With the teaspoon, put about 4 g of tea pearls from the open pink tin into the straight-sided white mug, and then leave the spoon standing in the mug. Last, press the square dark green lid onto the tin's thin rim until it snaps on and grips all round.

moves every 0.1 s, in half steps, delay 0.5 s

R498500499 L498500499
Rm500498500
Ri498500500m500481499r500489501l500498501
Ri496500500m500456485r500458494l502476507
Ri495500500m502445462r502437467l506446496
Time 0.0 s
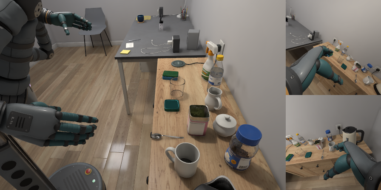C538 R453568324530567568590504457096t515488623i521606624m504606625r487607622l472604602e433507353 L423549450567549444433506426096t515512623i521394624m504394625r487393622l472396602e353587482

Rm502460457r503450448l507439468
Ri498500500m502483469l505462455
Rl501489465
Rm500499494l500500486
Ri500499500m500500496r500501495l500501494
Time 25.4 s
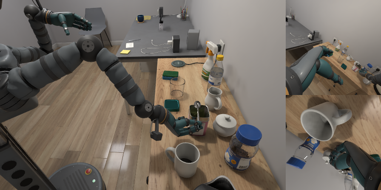C538 R544618356600500510499600506000t515539623i524551625m506551624r490540562l479540556e456544373 L423549450567549444433506426096t515512623i521394624m504394625r487393622l472396602e353587482

R520476463474474504500e509514489
R521478465473474502500m500494497r500501499l500501498e509528503
R515484473479480500500e510528505
R508488485487488500500e507518502
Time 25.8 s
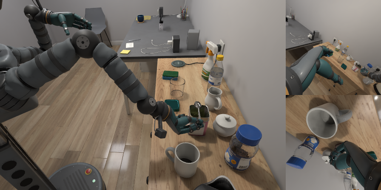C538 R545613354598509516490599505000t515539623i524550625m505552624r490540559l479540553e456538367 L423549450567549444433506426096t515512623i521394624m504394625r487393622l472396602e353587482

R502492493r499501499e504512501
hold
R498498501
hold
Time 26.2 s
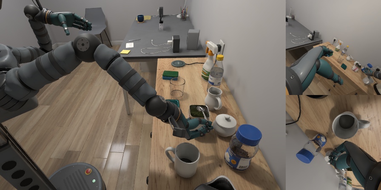C538 R550610347594515531489598485000t515539623i524550625m506552624r490541557l478541551e458542365 L424549450567549444433506426096t515512623i521394624m504394625r487393622l472396602e353587482

R498498499498498499500
R500496500491490498500e504516507
R506492500482482497500e504526513
R512488505469474494500e504526513
R513484509460470493500e500520515
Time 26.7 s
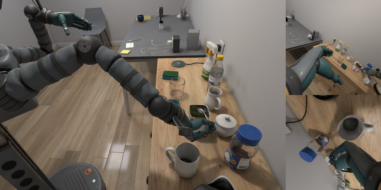C538 R551609346593516533490598482000t515539623i524550625m506552624r490542556l478542551e458543365 L423549450567549444433506426096t515512623i521394624m504394625r487393622l472396602e353587482

R503480516455478488500e491508534
R492480523450490486500e479500556
R488478531447498484500
R487480533447500482500
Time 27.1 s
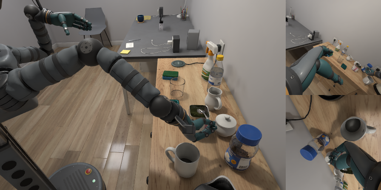C538 R552608347590518540494596472000t515539623i524550625m506552624r490542556l478542551e459547367 L423549450567549444433506426096t515512623i521394624m504394625r487393622l472396602e353587482

R487488533449500482500t503513496i497492497r500501499
R485498536449500484500e464542563
R485506536452500485500e465544552
R485512534456502486500e471552542
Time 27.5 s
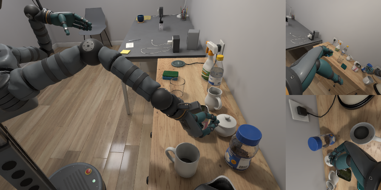C538 R553605351586526544507580440000t515539623i524550625m506552624r490542556l478542551e454547378 L423549450567549444433506426096t515512623i521394624m504394625r487393622l472396602e353587482

R486520529467500489500e477550530
R488524524479500492500
R491526517
R491522519498500499500
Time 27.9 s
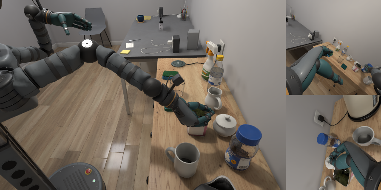C538 R551603358589531533515549414000t515539624i523550625m506552624r490543556l478542551e446556393 L423549450567549444433506426096t515512623i521394624m504394625r487393622l472396602e353587482

R490512524
R488506524502500501500
R494500516514500504500
R498498501523500508500
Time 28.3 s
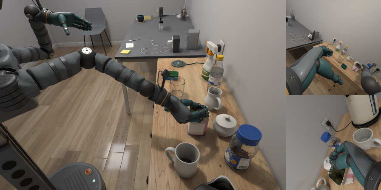C538 R548608364592531526518527405000t515539624i523550625m506552624r490543556l478542551e441566398 L423549450567549444433506426096t515512623i521394624m504394625r487393622l472396602e353587482

R503498482530500510500
R506500469534500511500
R506500465536500510500
R506500465536500510500
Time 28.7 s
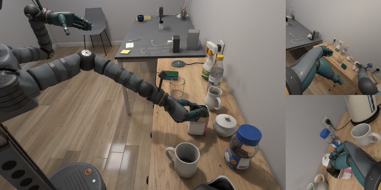C538 R547610370591531526518529406000t515539624i523550625m506552624r490543556l478542551e440564399 L423549450567549444433506426096t515512623i521394624m504394625r487393622l472396602e353587482

R504498465535500513500t504514495m500495498
R505496467535500513500
R504494472534498511500e532452409
R503496476534498509500e524468418
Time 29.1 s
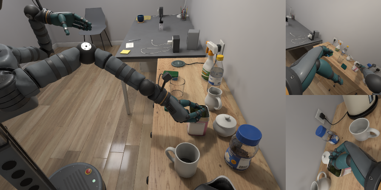C538 R548610366589530533514551415000t515539624i523550625m506552624r490543556l478542551e447553392 L423549450567549444433506426096t515512623i521394624m504394625r487393622l472396602e353587482

R502500479534500511500e520484427
R502504479535502513500e517502445
R500508479533502513500e515516466
R499510482530502516500e515526481
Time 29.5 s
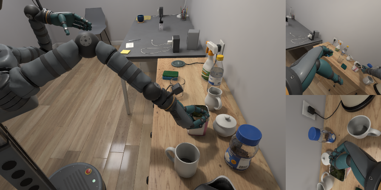C538 R550610359587528541509573432000t515539624i523550625m506552625r490543556l478542551e454541374 L423549450567549444433506426096t515512623i521394624m504394625r487393622l472396602e353587482

R500512485530502518500e515534487
R499512488530504518500e514536485
R497510488532504516500e513536481
R495506491531504514500e513532480
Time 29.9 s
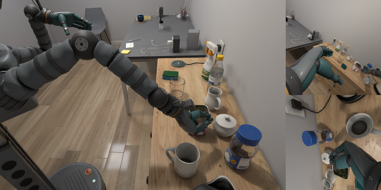C538 R551610355585523547502589454000t515539624i523550625m506552625r490543556l478542551e458540361 L423549450567549444433506426096t515512623i521394624m504394625r487393622l472396602e353587482

R491494490529508508500e508516485
R485482492528512502500e501498496
R483480492523512500500e497492503
R486482496516510499500e497494505
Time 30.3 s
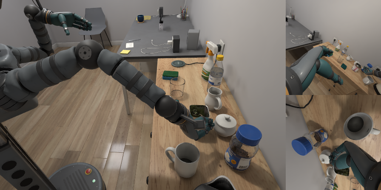C538 R552613352583523551489596475000t515539624i523550625m506552625r490543556l478542551e461546358 L423549450567549444433506426096t515512623i521394624m504394625r487393622l472396602e353587482

R493488496
hold
hold
hold
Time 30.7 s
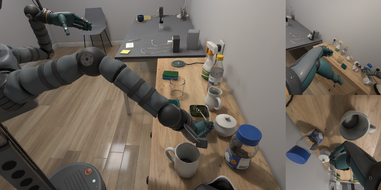C538 R550611349586515549483598500000t515539624i523550625m506552625r490543556l478542551e461546356 L423549450567549444433506426096t515512623i521394624m504394625r487393622l472396602e353587482

hold
hold
hold
hold
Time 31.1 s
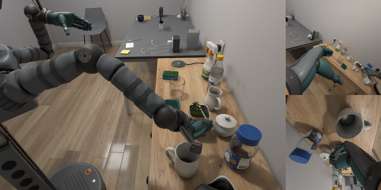C538 R549610349587514547483598503000t515539624i523550625m506552625r490543556l478542551e461545356 L423549450567549444433506426096t515512623i521394624m504394625r487393622l472396602e353587482

R490494495504506499500
R484488488508512498500e497492511
R475482478509518495500e493484519
R464478469511524495500
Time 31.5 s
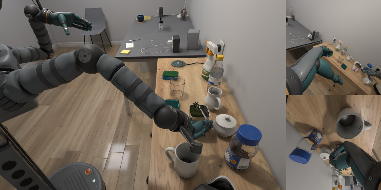C538 R549610349587514547483598503000t515539624i523550625m506552625r490543556l478542551e461545356 L423549450567549444433506426096t515512623i521394624m504394625r487393622l472396602e353587482

R455480459509530495500
R447486453505532496500
R442490452503532497500
R442492450502534499500
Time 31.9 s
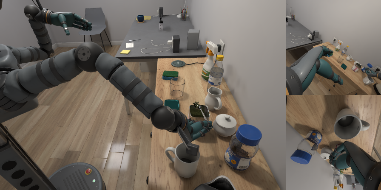C538 R548608347590511542484598508000t515539624i523550625m506552625r490543556l478542551e460543358 L424549450567549444433506426096t515512623i521394624m504394625r487393622l472396602e353587482

R444492450498532501500
R445492447496530501500
R446492445496528501500
R448490444494526502500
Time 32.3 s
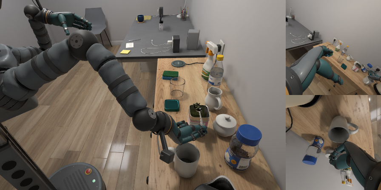C538 R538605337597506522490598516000t515539624i523550625m506552625r490543556l478542551e456534361 L423549450567549444433506426096t515512623i521394624m504394625r487393622l472396602e353587482

R450490444492526502500
R453490445490524503500
R462492457483520507500e491492511
R475496472475514514500
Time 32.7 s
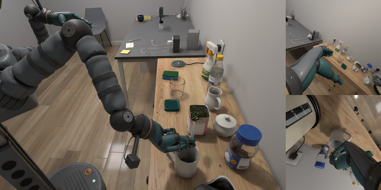C538 R526603324600507498494598517000t515539624i523550625m506552625r490543556l478542551e452530364 L423549450567549444433506426096t515512623i521394624m504394625r487393622l472396602e353587482

R486498487466508520500
R496500501459504525500
R503500510458500527500
R506500513458500527500
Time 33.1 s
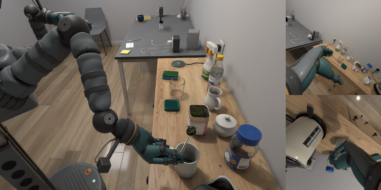C538 R515601311597509477493599509000t515539624i523550625m506552625r490543556l478542551e450528366 L423549450567549444433506426096t515512623i521394624m504394625r487393622l472396602e353587482

R506498515458502527500
R510494520456500528500
R515490523455500526500
R516490525457500525500
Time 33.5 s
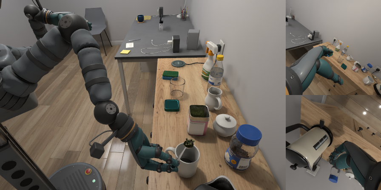C538 R514602309594517471478596485000t515539624i523550625m506552625r490543556l478542551e448530376 L423549450567549444433506426096t515512623i521394624m504394625r487393622l472396602e353587482

R517492528457500525500
R517492530455502526500
R516492533457502525500
R515494531461502524500e515552535
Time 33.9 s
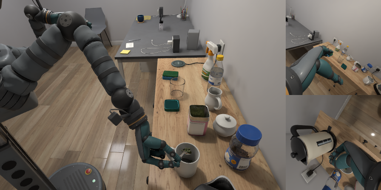C538 R516602313590526464459580456000t515539624i523550625m506552625r490543556l478542551e446525372 L423549450567549444433506426096t515512623i521394624m504394625r487393622l472396602e353587482

R511496522470500517500e510548535
R505496515481500512500e506534521
R500496506e503518510
R498498501498500501500
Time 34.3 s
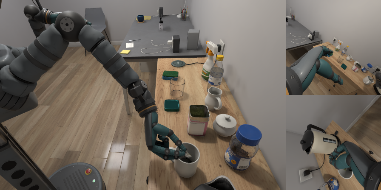C538 R521600320584529455446552434000t515539624i523550625m506552625r490543556l478542551e450531372 L423549450567549444433506426096t515512623i521394624m504394625r487393622l472396602e353587482

hold
hold
hold
R493492490512500492500t504514494i498493497m500494497
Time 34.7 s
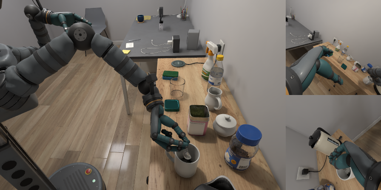C538 R523599324580530449441531426000t515539624i523550625m506552625r490543556l478542551e451537378 L423549450567549444433506426096t515512623i521394624m504394625r487393622l472396602e353587482

R485484477525500484500
R477474465537500477500
R475468464546496472500
R492464481543484477500
